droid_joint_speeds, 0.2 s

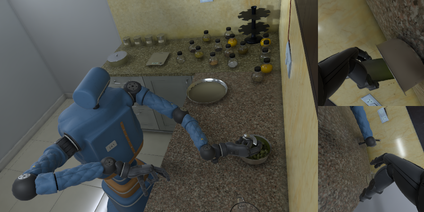R joints 136 44 -125 126 -138 35 -135, 556 -111 1011, 58 -5 -81, 42 87 24, 96, tips 17 -10 123, 29 104 124, 6 104 125, -13 40 66. L joints 77 13 -64 53 -27 -80 3, 775 329 968, 13 99 -10, -99 12 -6, 59, tips 13 -6 124, 27 -83 125, 6 -79 124, -14 -43 56. Torso joints 269. Camera 1104 -411 1900, -61 49 -62, 74 63 -23

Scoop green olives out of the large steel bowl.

[0.00, 0.00, 0.00, -0.01, 0.00, 0.00, 0.00, 0.00, 0.000, 0.000, 0.000, 0.000, 0.000, 0.000, 0.000, 0.000, 0.000, 0.000, 0.000, 0.000, 0.00, -0.03, 0.14, 0.03, 0.14, -0.04, 0.03, 0.54, 0.007, 0.000, -0.001, 0.000, 0.000, 0.000, 0.000, 0.000, 0.000, 0.000, 0.000, 0.000, 0.000]
